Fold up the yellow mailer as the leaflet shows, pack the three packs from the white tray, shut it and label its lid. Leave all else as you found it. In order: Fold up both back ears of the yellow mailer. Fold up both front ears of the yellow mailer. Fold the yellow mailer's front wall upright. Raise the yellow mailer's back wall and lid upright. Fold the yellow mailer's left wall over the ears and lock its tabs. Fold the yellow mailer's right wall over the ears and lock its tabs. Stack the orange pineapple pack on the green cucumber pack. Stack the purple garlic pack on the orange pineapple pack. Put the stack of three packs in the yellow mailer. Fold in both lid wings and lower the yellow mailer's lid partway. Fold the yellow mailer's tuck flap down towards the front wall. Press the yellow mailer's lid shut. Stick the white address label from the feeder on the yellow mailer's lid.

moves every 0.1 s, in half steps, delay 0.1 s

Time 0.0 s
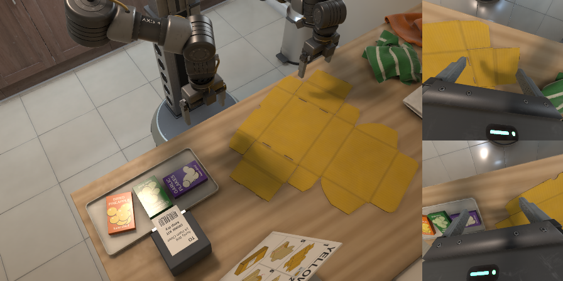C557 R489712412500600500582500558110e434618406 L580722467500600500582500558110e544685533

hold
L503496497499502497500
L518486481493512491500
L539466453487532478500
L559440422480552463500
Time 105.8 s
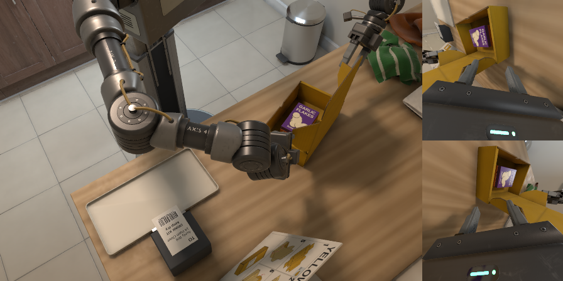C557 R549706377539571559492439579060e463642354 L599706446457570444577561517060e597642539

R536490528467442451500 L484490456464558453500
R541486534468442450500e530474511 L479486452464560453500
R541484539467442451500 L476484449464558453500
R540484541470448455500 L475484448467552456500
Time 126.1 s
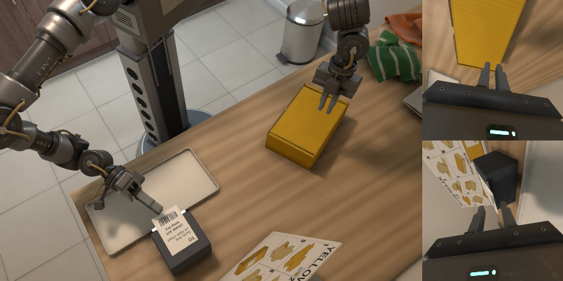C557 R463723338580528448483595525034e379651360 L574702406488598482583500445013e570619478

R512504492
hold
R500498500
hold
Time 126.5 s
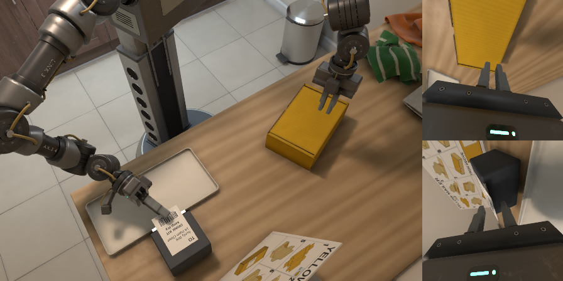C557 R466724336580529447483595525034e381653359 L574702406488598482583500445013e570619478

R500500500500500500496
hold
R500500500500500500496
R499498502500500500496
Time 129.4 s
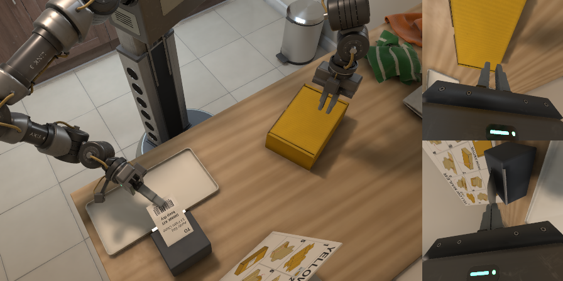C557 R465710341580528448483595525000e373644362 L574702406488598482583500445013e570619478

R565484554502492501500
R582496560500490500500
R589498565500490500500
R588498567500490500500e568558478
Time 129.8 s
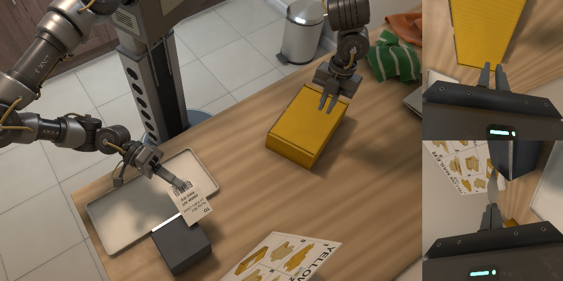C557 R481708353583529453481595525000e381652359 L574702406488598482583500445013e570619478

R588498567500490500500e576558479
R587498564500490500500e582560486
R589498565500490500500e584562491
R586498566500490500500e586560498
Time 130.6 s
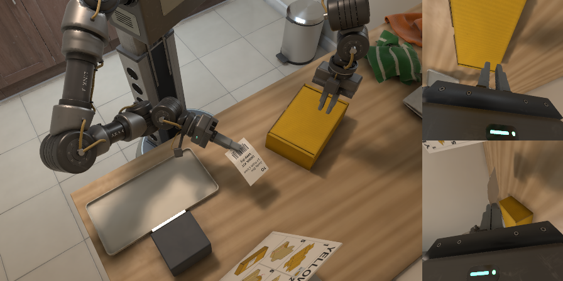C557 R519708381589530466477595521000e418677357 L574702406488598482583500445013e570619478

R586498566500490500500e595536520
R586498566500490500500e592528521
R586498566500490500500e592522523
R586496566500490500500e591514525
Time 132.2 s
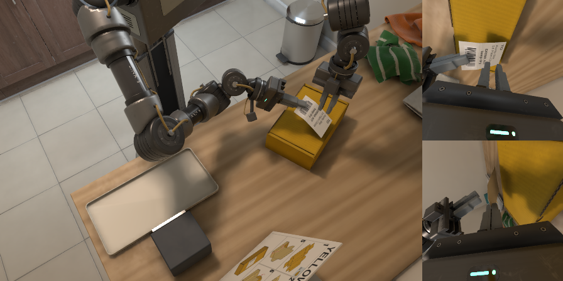C557 R562708414594529482474595517000e463683370 L574704406488598482583500445013e570620478

R488540508 L497546501
R483536511 L497542501500502500500
R483534511 L499528502
R488528508 L499510502
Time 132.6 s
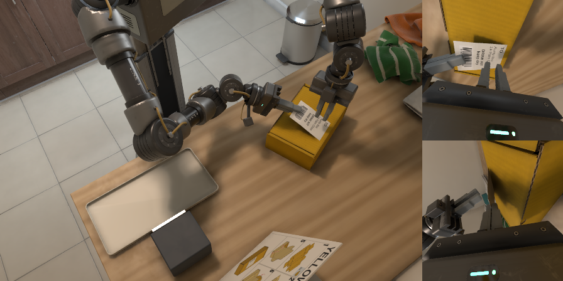C557 R560716416594529482474595517000e461689374 L574712406488598482583500444013e570626477

R491524507
R492520504
R495514502
Re504498500
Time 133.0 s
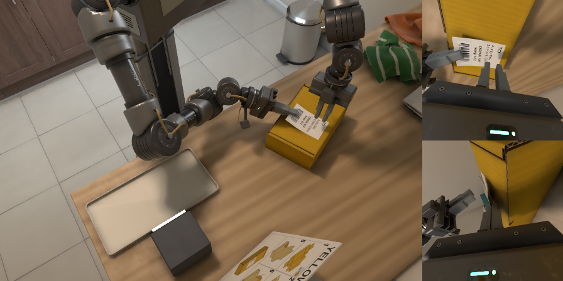C557 R558720417594529482474595517000e460692375 L574712406488598482583500444013e570626477

R500500500
L500498500
L500502500
L500520500
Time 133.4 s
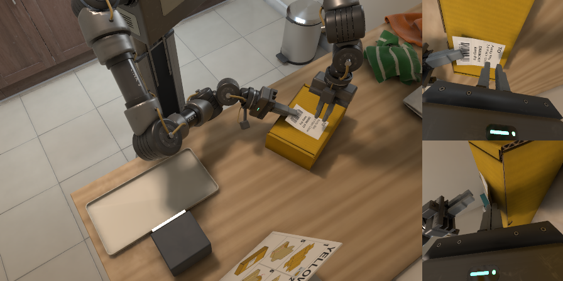C557 R558720417594529482474595517000e460691375 L574712406488598482583500444013e570626477

L500538500
L500546500
L500546500
L500536500
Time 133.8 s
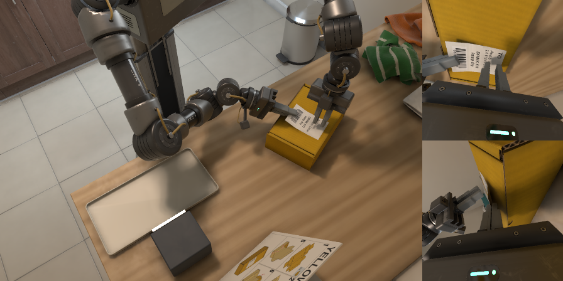C557 R558720417594529482474595517000e460691375 L574721406488598482583500444013e569632476

L500524500
L498512499
hold
hold
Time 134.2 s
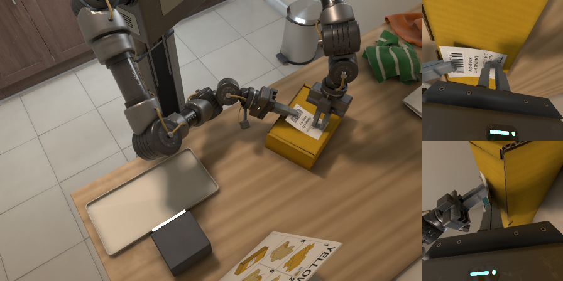C557 R558720417594529482474595517000e460691375 L574723406489598482583499444013e569634476

R500498500500500500514
R500494500
R500492500
R498494499
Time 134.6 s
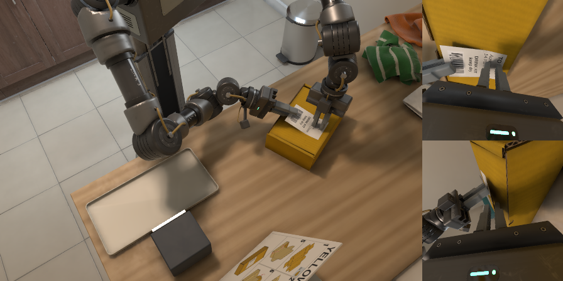C557 R558719417594529482474595517014e460691375 L574723406489598482583499444013e569634476

R487494501
R473492505
R464492506
R464488504
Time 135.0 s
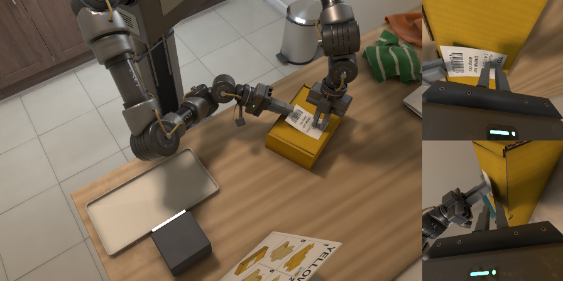C557 R553717418594529482474595517014e457693375 L574723406489598482583499444013e569634476

R464464504 L498502499
R468436505e474526514 L496494500
R477418504e468542529 L481488512
R486416503e473550543 L463484525
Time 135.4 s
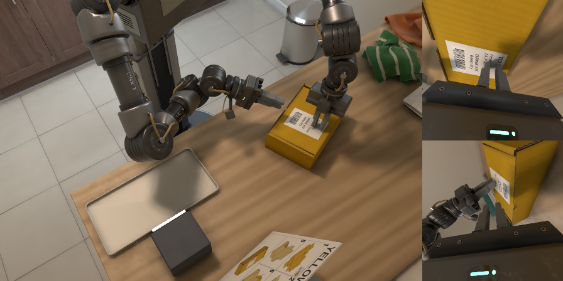C557 R546706419594529482473595517014e452699378 L572722407488598483583500444013e570633477

R492444504e487534536 L456494533
Re496514516 L457510531
R503498499 L474520518
L492518505
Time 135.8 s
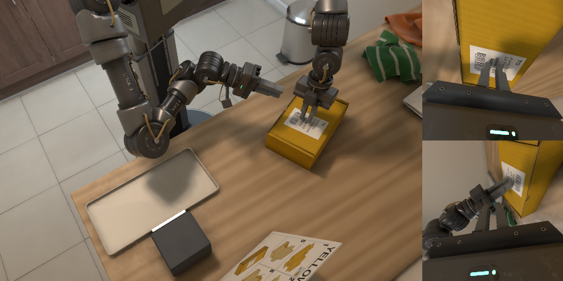C557 R545699419594529482474595517014e450703382 L564723413488598482583500444013e575633483

L495496502
L486484508
L475488516
L466504524
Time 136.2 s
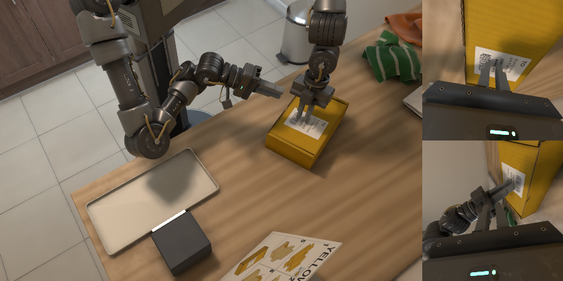C557 R545699419594529482474595517014e450703383 L561721414488598482583500444013e576632484

L474516518e506504507
L489514507
L500486500
L501462498
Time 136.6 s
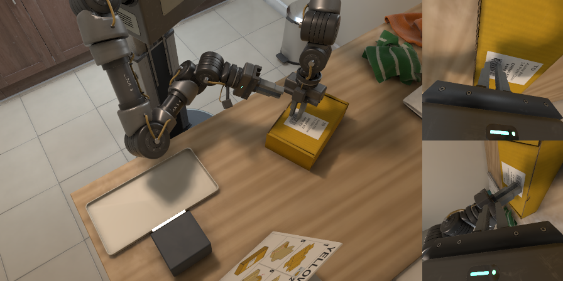C557 R545699419594529482474595517014e450703383 L558722417488598482583500444013e577631485

L501466498
L499486502
L499498502
hold
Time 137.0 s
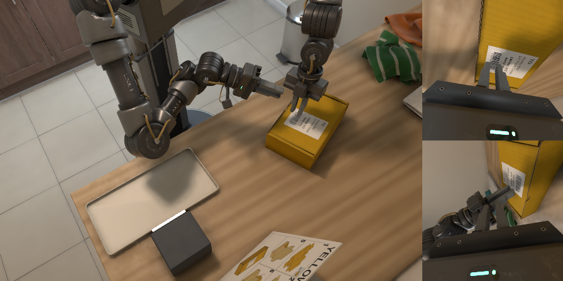C557 R545699419594529482474595517014e450703383 L558718417488598482583500444013e578629486

R499498497500500500536 L501496503500500500537
R492490486e482500491 L507472522
R484482475e466496481 L514446543
R477480470 L518434556
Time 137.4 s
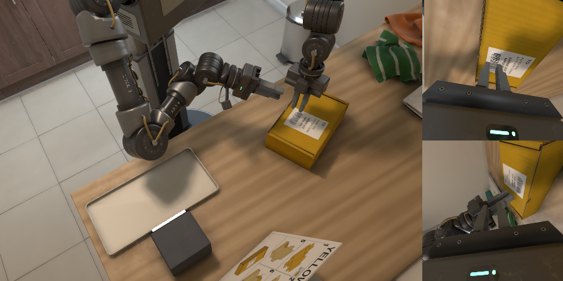C557 R544698417594529482474595517025e449703382 L559714420488598482583500444021e579627488

R477480470 L517434558
R478480468 L518434556
R480482469 L518438549
R488488481 L510460531
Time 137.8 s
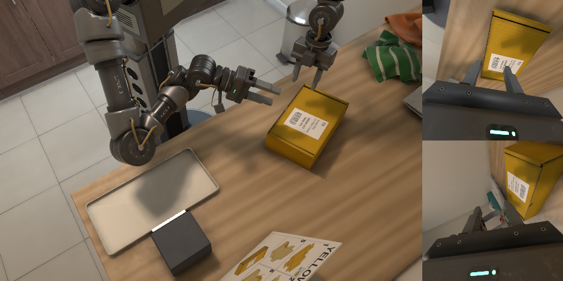C557 R539693410594529481474595517050e441697373 L564698433489598482583499444050e587615503

hold
hold
R501500498 L503500499
hold
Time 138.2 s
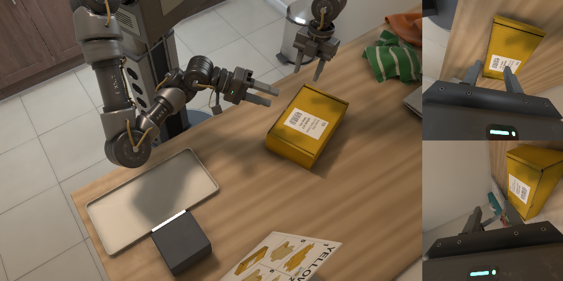C557 R539692409594529482474595517050e440695371 L564697434488598482583500444050e587614504

hold
R499500502
hold
hold
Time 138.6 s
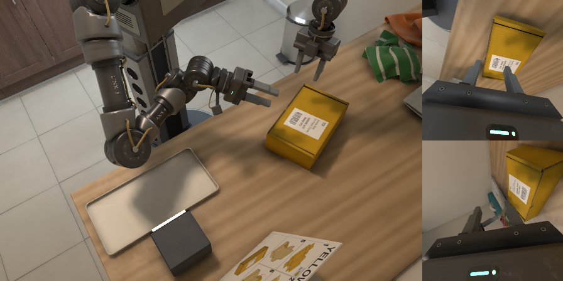C557 R538692409594529482474595517050e440695371 L564697434488598482583500444050e587614504

hold
hold
hold
hold
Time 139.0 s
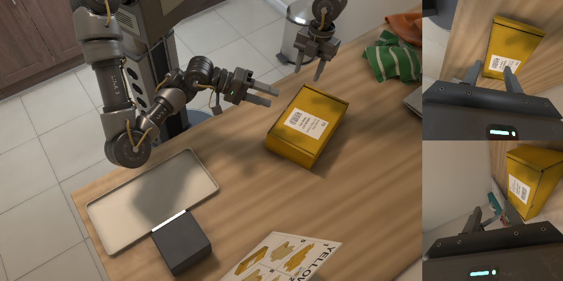C557 R538692409594529482474595517050e440695371 L564697434488598482583500444050e587614504

hold
hold
hold
hold
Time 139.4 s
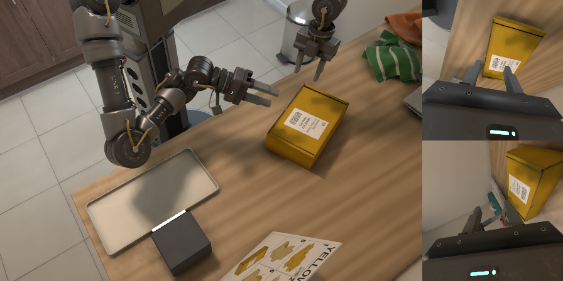C557 R538692409594529482474595517050e440695371 L564697434488598482583500444050e587614504

done
